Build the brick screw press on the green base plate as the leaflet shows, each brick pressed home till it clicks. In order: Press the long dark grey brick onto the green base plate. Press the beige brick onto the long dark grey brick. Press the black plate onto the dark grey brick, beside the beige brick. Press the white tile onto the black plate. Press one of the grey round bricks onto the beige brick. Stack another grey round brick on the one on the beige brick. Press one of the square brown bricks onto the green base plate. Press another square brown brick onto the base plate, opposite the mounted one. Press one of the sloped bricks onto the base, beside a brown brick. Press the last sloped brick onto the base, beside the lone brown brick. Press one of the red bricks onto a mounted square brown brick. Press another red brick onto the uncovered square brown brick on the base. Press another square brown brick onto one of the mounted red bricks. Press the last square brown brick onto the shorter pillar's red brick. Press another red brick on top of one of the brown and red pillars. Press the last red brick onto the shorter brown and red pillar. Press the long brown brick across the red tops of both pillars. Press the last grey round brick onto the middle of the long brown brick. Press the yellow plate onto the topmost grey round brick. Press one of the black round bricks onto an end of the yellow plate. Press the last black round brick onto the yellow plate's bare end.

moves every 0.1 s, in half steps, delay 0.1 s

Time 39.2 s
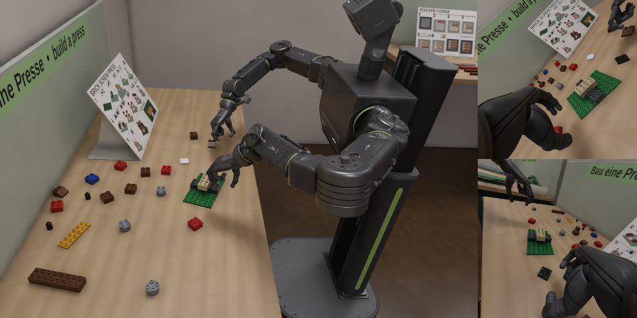C534 R496665521526591468424499435028t513511590i513567591m505536563r492534556l482533550e549606604 L500652443499600499595501468040t512487604i520435605m506435605r491466556l482467550e556592369

R482538455492502498500e457516466 L572448383500512498500
R491526474e473510477 L574452383500510498500
R496514488 L573454381500510498500
R498506496500500500500 L573456381500510498500
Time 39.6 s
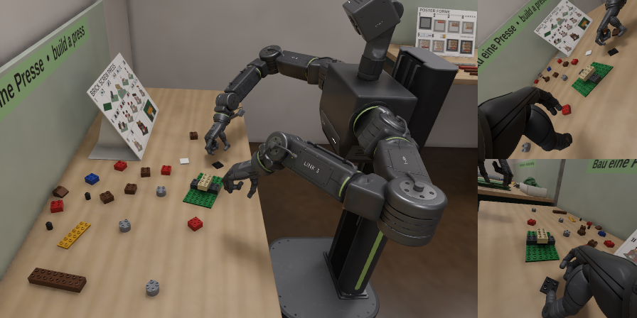C534 R493673511528588463423498436028t513511590i513567591m505536563r492534556l482533550e541609598 L511644423499600499593501462040t512487604i520435605m506435605r491466556l482467550e583596358

R500500500 L573458379500512498500
L573460379500512498500
L573464377500512498500
L573468377500510498500
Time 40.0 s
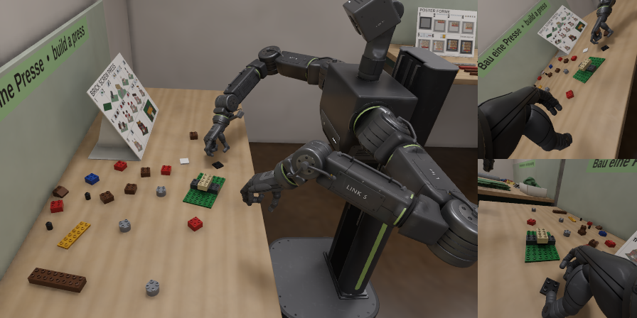C534 R492674510528588463423498436028t513511590i513567591m505536563r492534556l482533550e540610597 L523637404499600500590501457040t512487604i520435605m506435605r491466556l482467550e608606358

L573474377500510498500e591520529
L572482383500510498500e577496527
L562492400500508498500e567480523
L549500422498506498500e551472518
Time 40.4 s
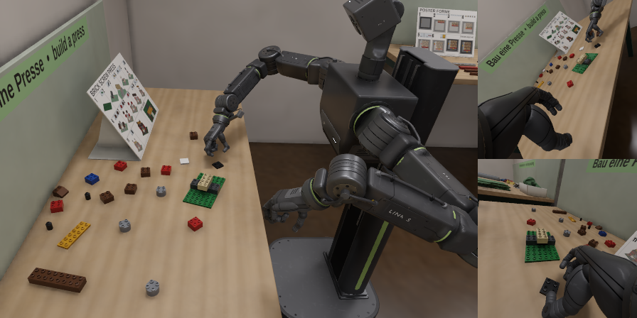C534 R492673510528588463423498436028t513511590i513567591m505536563r492534556l482533550e540609597 L534633384499600501588501452040t512487604i520435605m506435605r491466556l482467550e624611363

L532506447498504498500e530476511
L521508467e520484507
Le506490502
hold
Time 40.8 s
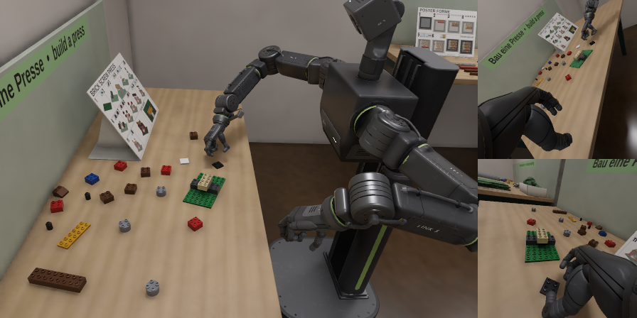C534 R492674510528588463423498436028t513511590i513567591m505536563r492534556l482533550e540609597 L541633373500600500586500449040t512487604i520435605m506435605r491466556l482467550e631608365

hold
L502498500
hold
hold
hold
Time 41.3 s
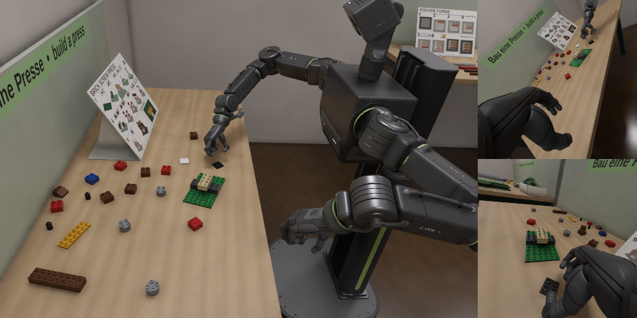C534 R492673510528588463423498436028t513511590i513567591m505536563r492534556l482533550e540610597 L541634372500600500586500449040t512487604i520435605m506435605r491466556l482467550e631607365

hold
R500500502
hold
hold
R502500502
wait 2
R502518496
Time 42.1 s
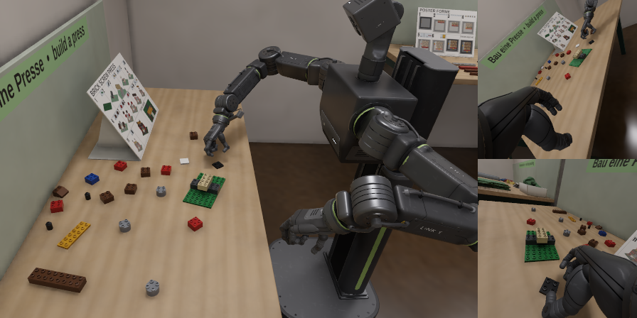C534 R492674511528588463423498436028t513511590i513567591m505536563r492534556l482533550e540610597 L541634372500600500586500449040t512487604i520435605m506435605r491466556l482467550e631607365

R504536488
R503548484498502500500
R503548486 L500500502
R502538492
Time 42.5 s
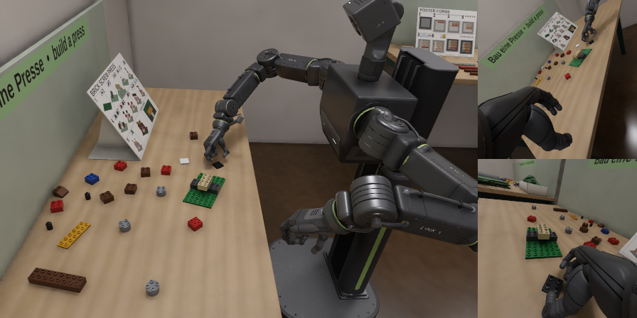C534 R492679509528588462423498436028t513511590i513567591m505536563r492534556l482533550e539612596 L541634372500600500586500449040t512487604i520435605m506435605r491466556l482467550e631607365

R502528496
R502516500 L502498502
hold
hold
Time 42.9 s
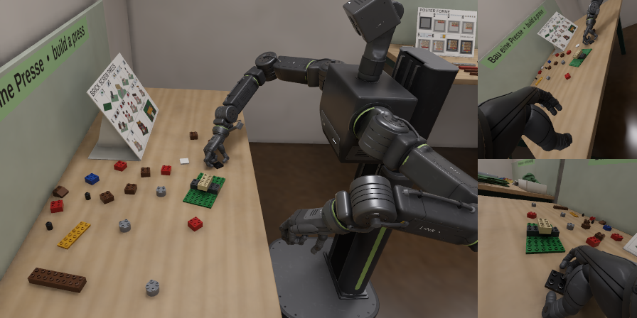C534 R492684508528588462423497437028t513511590i513567591m505536563r492534556l482533550e538615594 L541634372500600500586500449040t512487604i520435605m506435605r491466556l482467550e631607365

hold
R500504500500498502500t500502500i500498500
R500506500t500505500i500495500
R500506500
Rt500504500i500495500
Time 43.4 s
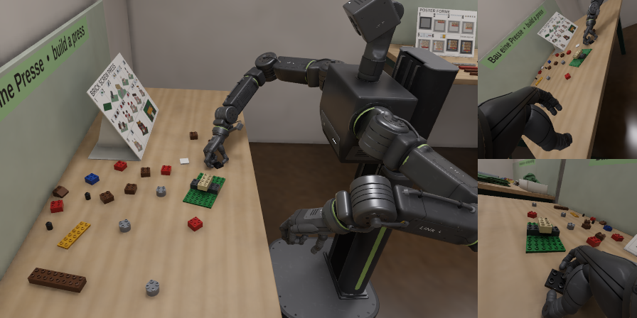C534 R492684508528588462423497436024t514514590i513564591m505536563r492534556l482533550e538616594 L541634372500600500586500449040t512487604i520435605m506435605r491466556l482467550e631607365

Ri501495500
Ri501495500
Rt500502500i501496500
Rt500503500i500501500
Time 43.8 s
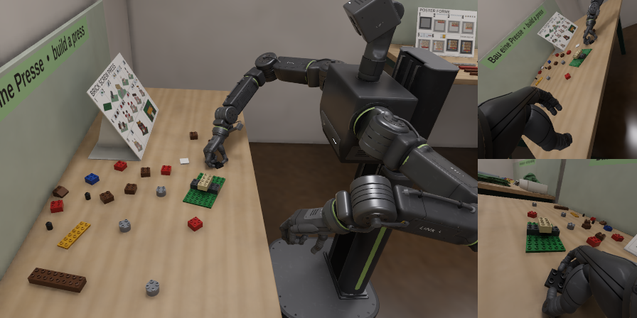C534 R492685508528588462423497436019t514516590i514558591m505536562r492534556l482533550e537616594 L541634372500600500586500449040t512487604i520435605m506435605r491466556l482467550e631607365

Rt500505500
Rt499504499i500495498m500500499r500500499l500500499
R502496502t499509498i501488496m500500497r500500497l501500498
R502490502t500513496i503485494
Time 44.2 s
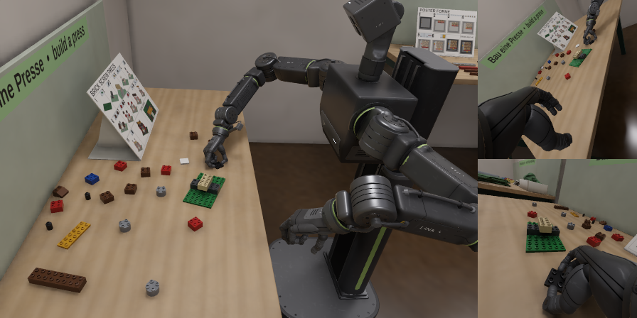C534 R492685508528588462423497436016t515518590i514558591m505536562r492534555l482533550e537616594 L541634372500600500586500449040t512487604i520435605m506435605r491466556l482467550e631607365

R502484502m500500497r500500497l501500498
R500476498500498500500t500510497i502489496m500500497l501500498
R495460486500492500500t500506498i500493498r500500498l500500498
R485444471500482500500m500500497r500500498l500500498e477482481
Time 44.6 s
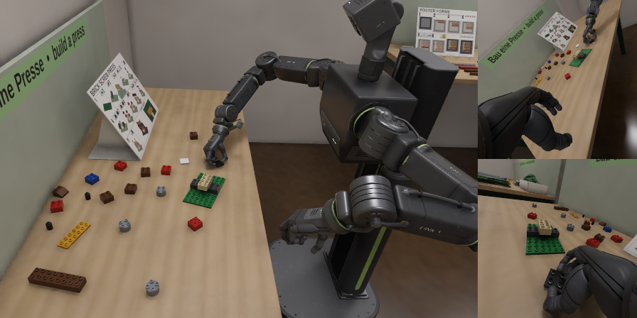C534 R492682508528588462424497436016t514518591i515558592m505536558r492534552l483533547e538615594 L541634372500600500586500449040t512487604i520435605m506435605r491466556l482467550e631607365

R472428445500470500500i500492497r499500498l500500498
R459422422500460500500m500500497r499500498
R448424402500454500500
R446434390500452500500t500507497m500501498r500501498l500501499
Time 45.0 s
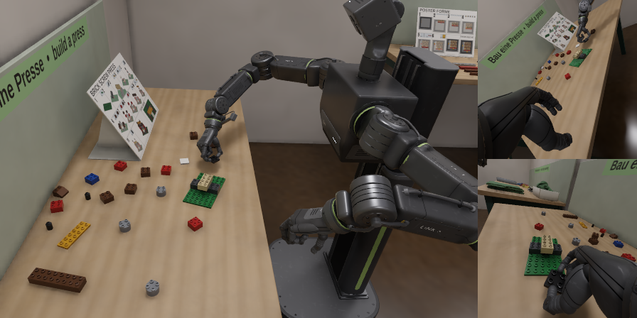C534 R487671499534588468436497424016t514519591i514558592m505536555r492533549l482533545e532613589 L541634372500600500586500449040t512487604i520435605m506435605r491466556l482467550e631606365

R444464384500452500500t500508497i502490496
R446496386500454500500t500510496i502488495m500501499l500501499
R459530410498460500500t500511495i502487494r500501499l500501499
R474550437498466502500t500513495i502486493e473534381
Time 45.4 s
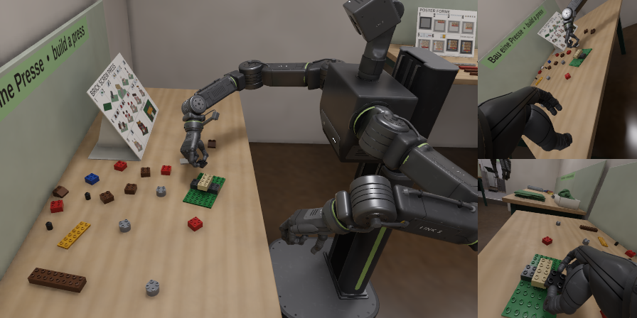C534 R478666480542588479459498409016t514519591i514558592m505537553r492534548l482534544e519615567 L541634372500600500586500449040t512487604i520435605m506435605r491466556l482467550e631606365

R487552466498476502500t501514494i503484492r500501499l500501499
R495542484500484502500r500501499
R500526496
R500512500t500514494
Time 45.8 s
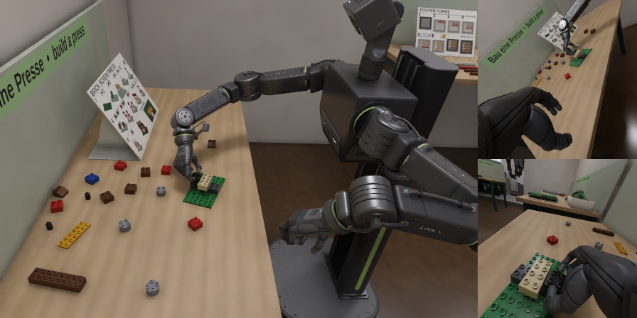C534 R475674474545588484472497404016t515519591i514558592m505538553r492536547l482535543e516621551 L541634372500600500586500449040t512487604i520435605m506435605r491466556l482467550e632606365

Rt500512495i503486494
Rt499508497i502491496
Rt499506497i501492497
hold
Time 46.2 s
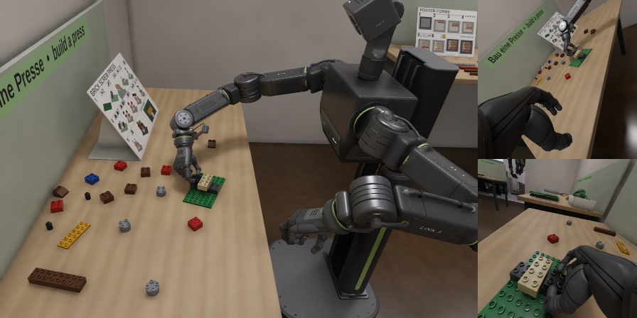C534 R475675474544588485473497404016t515519591i515558592m505538553r492536547l482535543e516621549 L541634372500600500586500449040t512487604i520435605m506435605r491466556l482467550e632606365

R504500502500500502500
R506504498
R508506498500498504500
R506506498
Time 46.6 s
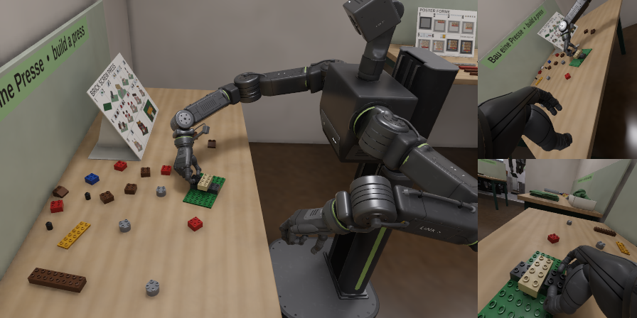C534 R475675474544589485473497404016t515519591i514558592m505538553r492536547l482535543e516621550 L541634372500600500586500449040t512487604i520435605m506435605r491466556l482467550e632606365

R504506500
R502506502
R502508502
R502508502
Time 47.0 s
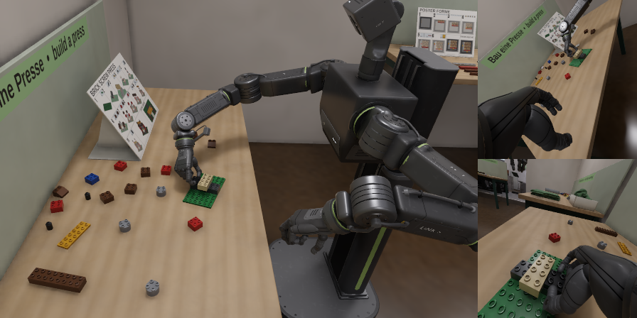C534 R476676474543589485474497404016t515519591i514558592m505538553r492536547l482535543e516622550 L541634372500600500586500449040t512487604i520435605m506435605r491466556l482467550e632606365

R502510502
R502512502t499507498i502490496
Rt499509497i502489495
Rt499510496i502487494
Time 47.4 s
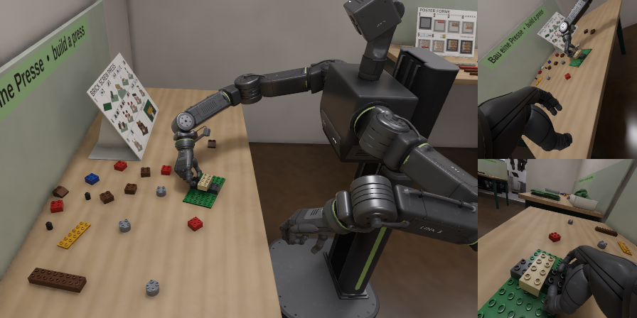C534 R476677474543589485474497404017t515519591i514558592m505538553r492536547l482535543e516623549 L541634372500600500586500449040t512487604i520435605m506435605r491466556l482467550e631606365

Rt499512496i502486494
Rt500513495i503485493
Rt500514495
R502506502
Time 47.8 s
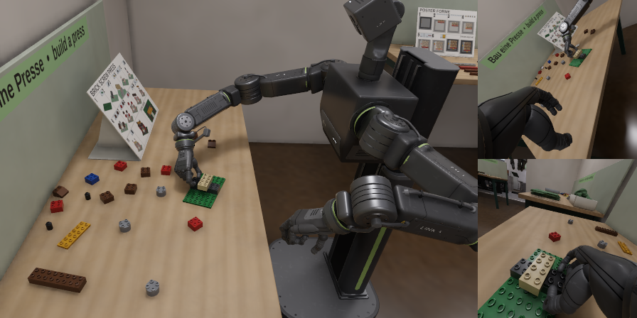C534 R476678474543589485474497404016t515519591i516558591m505538553r492536547l482535543e516623549 L541634372500600500586500449040t512487604i520435605m506435605r491466556l482467550e631606365

Rt499511496i501488495
R502500502t499504499i499496499
R502498502t500499500i499500500
Rt500498500i500502501
Ri500503500
Rt500497500i500503500
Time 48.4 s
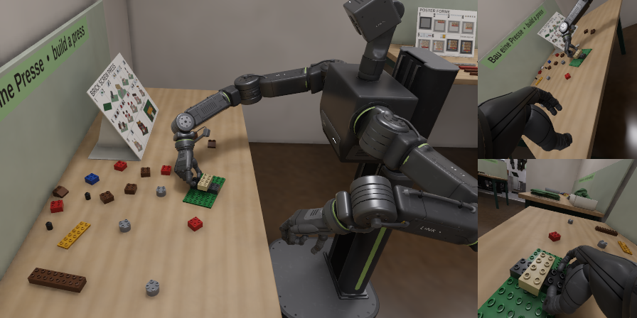C534 R476678474543589485474497404018t515518591i516558591m505538553r492536547l482535543e516623549 L541634372500600500586500449040t512487604i520435605m506435605r491466556l482467550e631607365

R502496502t499495500i499506500m500500501r500499501l500500501
R502490502t499497500m500499505r500497503
R504486502i498503500m500500505r500499505l501498504
R504484504t499500500m500500505r500500504l501497504
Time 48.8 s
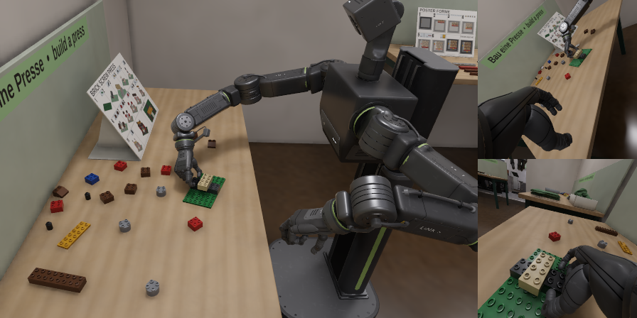C534 R476677474543589485474497404025t514513591i515564592m505537555r492534548l481535543e516623549 L541634372500600500586500449040t512487604i520435605m506435605r491466556l482467550e632606365

R504486504m500500505r500500502l500499504
R502490502r500501503l500500503
hold
Rm500500501r500500503
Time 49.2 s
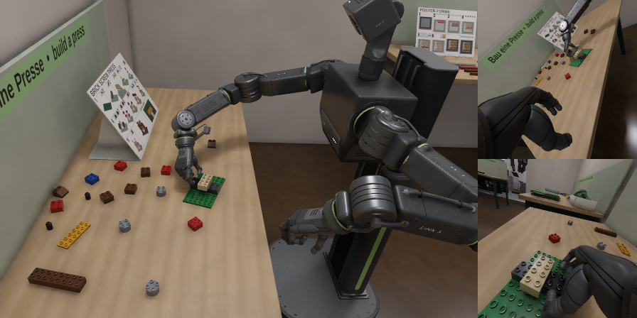C534 R476675474543589485474497404025t514513591i513565591m505537561r492534552l482533548e516622550 L541634372500600500586500449040t512487604i520435605m506435605r491466556l482467550e632606365

Rl500500501
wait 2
Rt500506499i500494500
Rt501511499i501489500
Rt501511500i501488500
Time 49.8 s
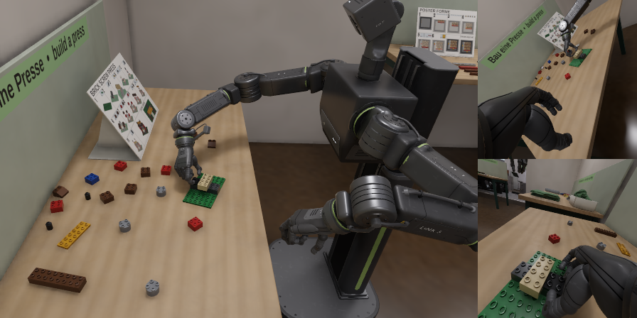C534 R476675474543589485474497404023t513514591i513564592m505537562r492534555l482533550e516622550 L541634372500600500586500449040t512487604i520435605m506435605r491466556l482467550e632606365

Ri501495500
Rt500504500i500496500
Rt500498500
Rt500499498i501492497m500500499r500500499l501500499
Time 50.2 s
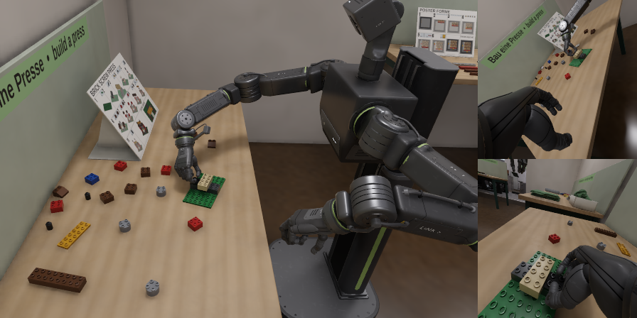C534 R476675474543589485474497404007t514525591i515553592m505537562r492534555l482533550e516622550 L541634372500600500586500449040t512487604i520435605m506435605r491466556l482467550e632606365

Rt500500499i500499500m500500501r500500501l501500500
Rt500503500m500500501r500500501
Rt500503500i500499500m499500500r499500500
R502500502t501507497i502492496m500500497r500500497l500500498
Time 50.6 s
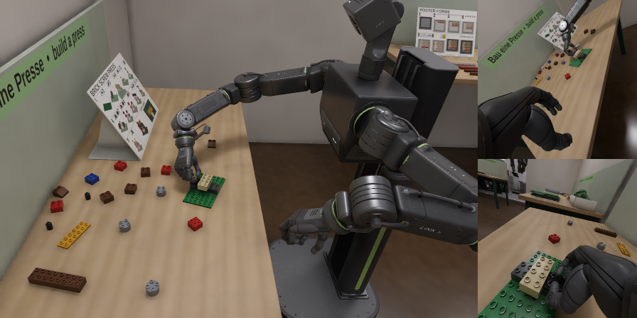C534 R476675474543589485474497404005t514525590i515550591m505537563r492534556l483533550e516622550 L541634372500600500586500449040t512487604i520435605m506435605r491466556l482467550e632606365

R502504502t501500500i500501500m500500499r500499500l500500501
R502510502t500500501m500500501r500500501l500500501
R502512502
R502514502
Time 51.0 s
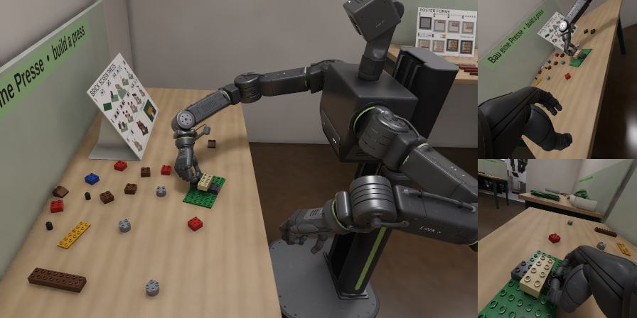C534 R476676474543589485474497404002t515528589i516549591m505537561r492533555l482533550e516622550 L541634372500600500586500449040t512487604i520435605m506435605r491466556l482467550e632606365

R502516502
R502518502t499499501
Ri499502502
R504516502t499498502
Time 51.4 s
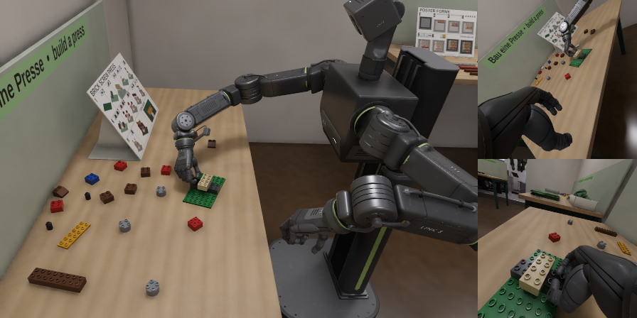C534 R476677474543589485473496404002t515529589i516550590m505537562r492534556l482533550e516623549 L541634372500600500586500449040t512487604i520435605m506435605r491466556l482467550e631606365

Rt498498503
Rt499500502i499501502
Rt499503500i500498500m500500498r500500498l500500498
R504514502t499504500i500497500
R504504502t499502501i500499501
R504492502t499499502i499502502m500500501r500500501l500500501
R504482502t499496502i499505502m500500502
